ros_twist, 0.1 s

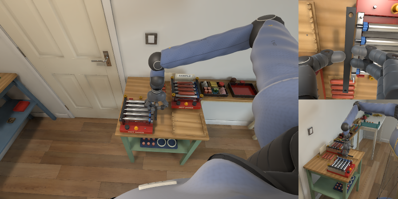R 607 -244 124, 0 -1 -100, 39 92 -1, 11, tips 0 -17 158, 15 16 159, -15 16 160. Base. Head -19 51. Camera 128 -34 867, 59 -20 -78, -33 -94 0

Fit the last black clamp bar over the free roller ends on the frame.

twist: {linear: {x: 0.026, y: 0.065, z: -0.041}, angular: {x: -0.16, y: 0.06, z: 0.03}}
gripper: {position: 0.000}
thumb: {thumb_x: 0.000, thumb_y: 0.000, thumb_z: 0.000}
index: {index_x: 0.000, index_y: 0.000, index_z: 0.000}
middle: {middle_x: 0.000, middle_y: 0.000, middle_z: 0.000}
cmd_vel: {linear: {x: 0.000, y: 0.000}, angular: {z: 0.00}}
head: {pan: 0.00, tilt: 0.00}
